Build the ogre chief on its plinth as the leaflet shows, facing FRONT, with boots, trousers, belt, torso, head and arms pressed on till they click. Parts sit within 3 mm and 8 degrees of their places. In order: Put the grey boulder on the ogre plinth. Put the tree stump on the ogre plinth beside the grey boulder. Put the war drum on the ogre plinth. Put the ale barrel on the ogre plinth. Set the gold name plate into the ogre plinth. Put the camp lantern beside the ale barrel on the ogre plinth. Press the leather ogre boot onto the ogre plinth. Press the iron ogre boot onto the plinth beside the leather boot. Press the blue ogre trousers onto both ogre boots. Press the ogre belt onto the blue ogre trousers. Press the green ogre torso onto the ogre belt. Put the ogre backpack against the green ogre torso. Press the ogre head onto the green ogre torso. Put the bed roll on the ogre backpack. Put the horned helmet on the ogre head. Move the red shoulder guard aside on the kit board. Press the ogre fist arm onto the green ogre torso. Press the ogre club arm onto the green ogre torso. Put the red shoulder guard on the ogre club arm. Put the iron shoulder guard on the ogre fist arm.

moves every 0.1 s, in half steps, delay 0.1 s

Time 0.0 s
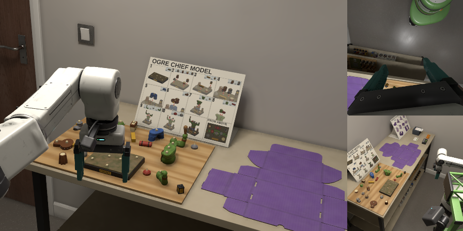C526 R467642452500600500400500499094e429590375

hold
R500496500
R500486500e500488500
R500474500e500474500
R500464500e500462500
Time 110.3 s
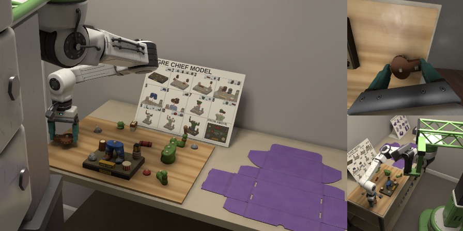C526 R410693587500600500400500510076e482601563

R534462482500538500500e543490475
R538468481500540500500e544494471
R540474480498542501500e543496467
R542476480498542501500e541492468
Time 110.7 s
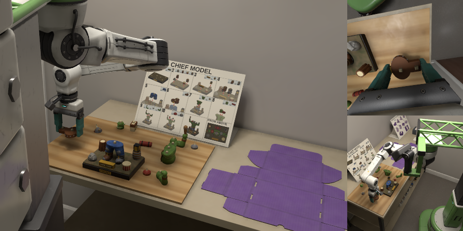C526 R416685584500600500406500533076e491598558

R544480479499544498500e540496466
R544484479499544498500
R542486480500544500500
R544486479500544500500
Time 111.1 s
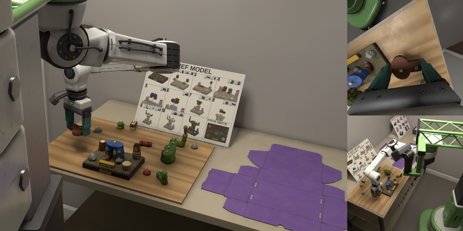C526 R426680579500600500424500564076e499597551

R543484477500544500500
R543484477500544500500
R544486479500542500500e534502451
R544486479500542500500e533504449
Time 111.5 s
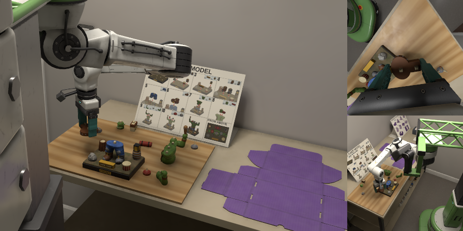C526 R434677575500600500445500584076e508596541

R544486479500544500500e531500450
R544484479500544500500e529500448
R544484479500544500500
R544486479498544501500
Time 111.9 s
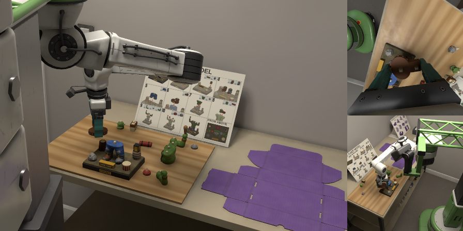C526 R445674570500600500479500598076e515596530

R544486479498544499500
R544486479499544498500
R544490479500542500500
R540496480500540500500
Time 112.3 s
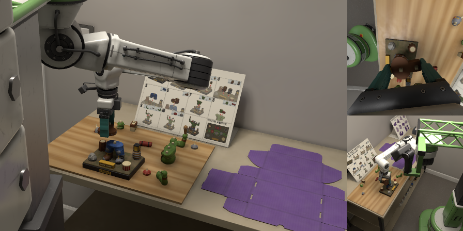C526 R454671566500600500512500599076e520596519

R529510486500530500500e507514459
R516522491500518500500e501520473
R507522496e499516488
R501514498499502498500
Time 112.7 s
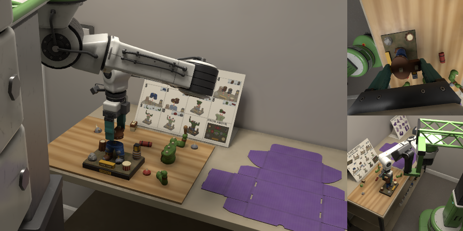C526 R460672563500600500533500594076e522598509

R500506500
R500502500500500500500
hold
R500500500
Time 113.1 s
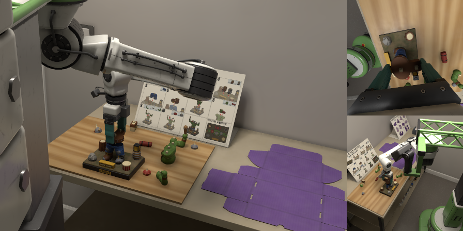C526 R461675563500600500535500594076e522599510

hold
hold
R500504500500500500490
R500508500
R500512500
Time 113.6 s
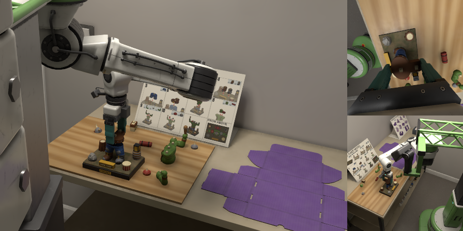C526 R461676563500600500535500594076e522599509

R500514500
R500518500
R500520500
R500518500502500499500
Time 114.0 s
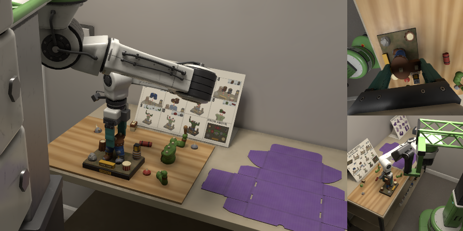C526 R461679563500600499535501594076e521601509

R500522500
R500522500
hold
hold
R500512500
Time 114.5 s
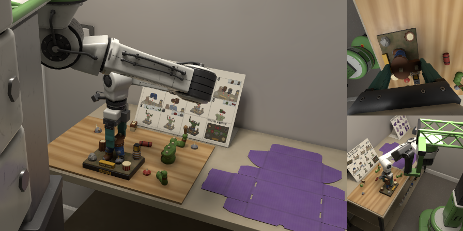C526 R461679563500600500535500594076e521601509

R500506500
R500500500
R500496500
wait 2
R500496500500500500513
hold
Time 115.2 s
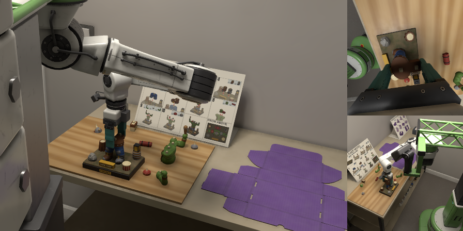C526 R461679563500600500535500594076e521601509

hold
hold
hold
hold
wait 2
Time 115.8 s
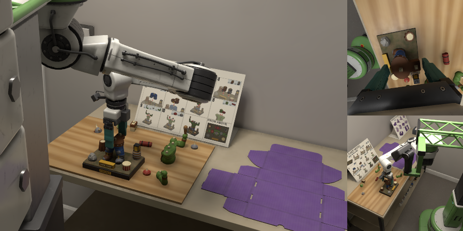C526 R461679563500600500535500594089e521600509

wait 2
R500486500
R504470501500506500500
R524460504500524500500e509488479
R545460506500544500500e510492462
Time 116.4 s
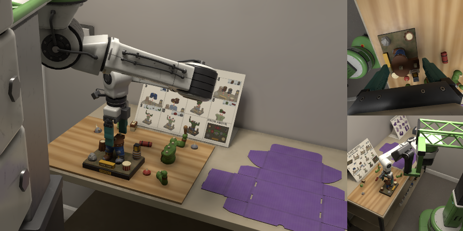C526 R461676563500600500536499593089e522599509

R562472512500558500500e510496456
R570488513500564500500e506502457
R575500514500566500500e503510458
R574504512500568500500e499514461
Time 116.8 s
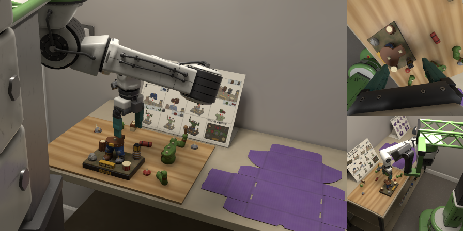C526 R473670565500600500569500572089e524598501

R575506514500568500500
R575506514500566500500
R575506514500566500500
R572508513500566500500
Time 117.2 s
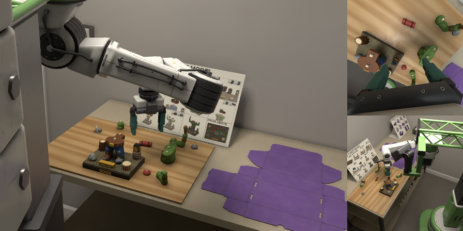C526 R489671568500600500595500530089e523601493

R572514513499564498500
R565522511499560498500e492524492
R546534508502544499500
R524544504502526499500
